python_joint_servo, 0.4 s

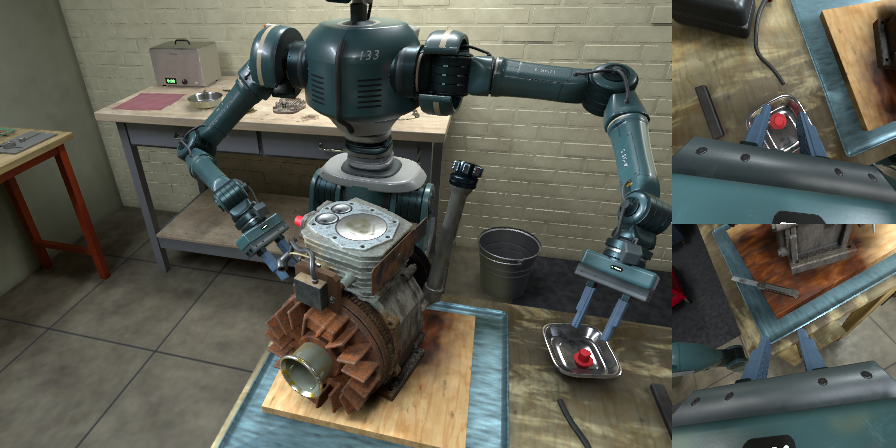R joints 32 39 -59 108 -110 49 -32, 401 -23 64, 13 72 -68, 98 -19 -1, 38. L joints 102 96 -127 84 -58 38 -53, 410 573 107, 54 -20 -81, -36 -93 0, 36. Torso joints 464. Base. Camera 1128 456 697, -77 -38 -52, -42 91 -5
right.servo_j([0.563, 0.687, -1.031, 1.880, -1.912, 0.859, -0.554])
right.gripper.move(0.038)
left.servo_j([1.783, 1.678, -2.221, 1.465, -1.012, 0.664, -0.925])
left.gripper.move(0.036)
torso.move(0.464)
base.move(0.000, 0.000, 0.000)

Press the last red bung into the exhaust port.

left.servo_j([1.750, 1.623, -2.301, 1.413, -0.855, 0.583, -1.053])
